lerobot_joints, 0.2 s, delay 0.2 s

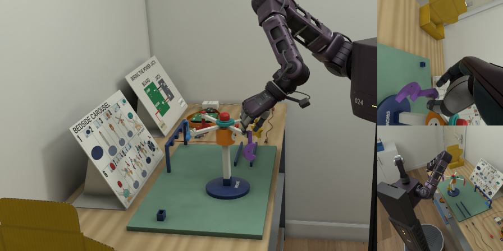R joints 134 15 -133 123 71 -71 93, 474 -83 250, 8 -44 -90, 100 8 5, 16, tips 13 20 105, 13 60 106, 5 36 60, -8 34 53, -18 34 47. Torso joints 627. Base. Camera 1169 1003 730, -40 -85 -34, -89 44 -7
{"j1.pos": 133.7, "j2.pos": 14.9, "j3.pos": -133.0, "j4.pos": 122.9, "j5.pos": 70.8, "j6.pos": -71.1, "j7.pos": 92.9, "grip.pos": 20, "thumb_x.pos": 12.6, "thumb_y.pos": 19.5, "thumb_z.pos": 104.7, "index_x.pos": 13.1, "index_y.pos": 59.6, "index_z.pos": 105.8, "middle_x.pos": 5.4, "middle_y.pos": 36.2, "middle_z.pos": 59.5, "ring_x.pos": -7.9, "ring_y.pos": 34.1, "ring_z.pos": 52.8, "little_x.pos": -17.8, "little_y.pos": 33.6, "little_z.pos": 47.1, "t1.pos": 627.4, "forward.pos": 0.0, "left.pos": 0.0, "turn_left.pos": 0.0}

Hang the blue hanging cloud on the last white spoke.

{"j1.pos": 136.6, "j2.pos": 15.1, "j3.pos": -130.3, "j4.pos": 122.2, "j5.pos": 75.2, "j6.pos": -71.7, "j7.pos": 89.3, "grip.pos": 20, "thumb_x.pos": 12.6, "thumb_y.pos": 18.9, "thumb_z.pos": 104.7, "index_x.pos": 13.1, "index_y.pos": 60.0, "index_z.pos": 105.8, "middle_x.pos": 5.4, "middle_y.pos": 36.5, "middle_z.pos": 62.0, "ring_x.pos": -7.9, "ring_y.pos": 33.6, "ring_z.pos": 55.6, "little_x.pos": -17.6, "little_y.pos": 33.6, "little_z.pos": 48.1, "t1.pos": 627.4, "forward.pos": 0.0, "left.pos": 0.0, "turn_left.pos": 0.0}
